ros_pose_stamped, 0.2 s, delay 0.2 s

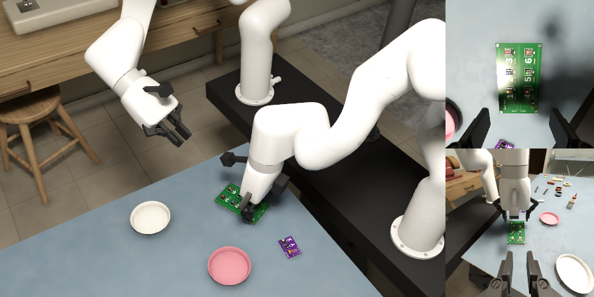R 454 -121 151, -29 81 -50, 94 33 0, 21. L 366 83 48, 2 -7 -100, -94 -34 0, 84. Camera 809 591 941, -38 -57 -73, -83 56 0
right_pose: {position: {x: 0.4540, y: -0.1211, z: 0.1513}, orientation: {x: -0.500, y: -0.708, z: -0.287, w: 0.408}}
right_gripper: {position: 0.0209}
left_pose: {position: {x: 0.3656, y: 0.0826, z: 0.0483}, orientation: {x: 0.818, y: -0.574, z: 0.028, w: 0.022}}
left_gripper: {position: 0.0839}

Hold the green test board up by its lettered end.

left_pose: {position: {x: 0.3671, y: 0.0824, z: 0.0213}, orientation: {x: 0.818, y: -0.575, z: 0.030, w: 0.022}}
left_gripper: {position: 0.0840}
